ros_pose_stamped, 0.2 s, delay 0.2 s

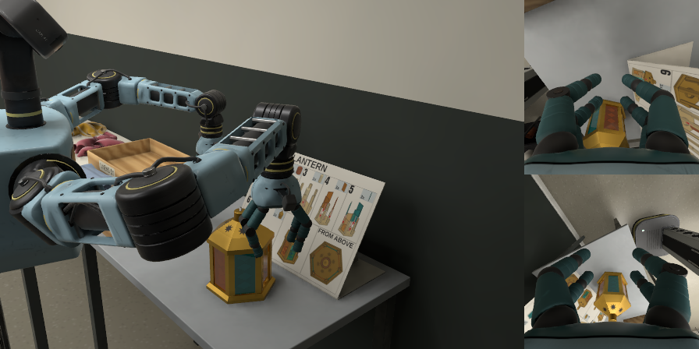R 428 -291 271, 0 0 -100, -98 18 0, 55, tips 18 -36 131, 19 36 131, -19 36 131, -19 -36 131. L 499 239 189, -1 -1 -100, 100 -1 -1, 27, tips 18 21 131, 19 -21 131, -19 -21 131, -19 21 131. Base. Camera 61 -1004 704, 40 84 -35, 90 -43 1
right_pose: {position: {x: 0.4276, y: -0.2909, z: 0.2710}, orientation: {x: -0.639, y: 0.769, z: -0.001, w: 0.001}}
right_gripper: {position: 0.0552}
right_thumb: {thumb_x: 0.0184, thumb_y: -0.0358, thumb_z: 0.1312}
right_index: {index_x: 0.0186, index_y: 0.0356, index_z: 0.1314}
right_middle: {middle_x: -0.0186, middle_y: 0.0360, middle_z: 0.1309}
right_ring: {ring_x: -0.0186, ring_y: -0.0358, ring_z: 0.1310}
left_pose: {position: {x: 0.4994, y: 0.2388, z: 0.1886}, orientation: {x: -0.712, y: -0.702, z: 0.007, w: 0.000}}
left_gripper: {position: 0.0265}
left_thumb: {thumb_x: 0.0182, thumb_y: 0.0212, thumb_z: 0.1314}
left_index: {index_x: 0.0186, index_y: -0.0215, index_z: 0.1312}
left_middle: {middle_x: -0.0186, middle_y: -0.0211, middle_z: 0.1310}
left_ring: {ring_x: -0.0186, ring_y: 0.0212, ring_z: 0.1311}
base: {forward: 0.0000, left: 0.0000, turn_left: 0.000}

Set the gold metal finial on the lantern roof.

right_pose: {position: {x: 0.4276, y: -0.2906, z: 0.2711}, orientation: {x: -0.639, y: 0.769, z: -0.002, w: 0.001}}
right_gripper: {position: 0.0562}
right_thumb: {thumb_x: 0.0184, thumb_y: -0.0360, thumb_z: 0.1312}
right_index: {index_x: 0.0186, index_y: 0.0366, index_z: 0.1311}
right_middle: {middle_x: -0.0186, middle_y: 0.0364, middle_z: 0.1309}
right_ring: {ring_x: -0.0186, ring_y: -0.0362, ring_z: 0.1310}
left_pose: {position: {x: 0.5099, y: 0.3706, z: 0.1444}, orientation: {x: -0.888, y: -0.460, z: 0.003, w: 0.002}}
left_gripper: {position: 0.0266}
left_thumb: {thumb_x: 0.0181, thumb_y: 0.0220, thumb_z: 0.1315}
left_index: {index_x: 0.0186, index_y: -0.0218, index_z: 0.1317}
left_middle: {middle_x: -0.0186, middle_y: -0.0209, middle_z: 0.1309}
left_ring: {ring_x: -0.0186, ring_y: 0.0220, ring_z: 0.1313}
base: {forward: 0.0001, left: -0.0001, turn_left: 0.000}
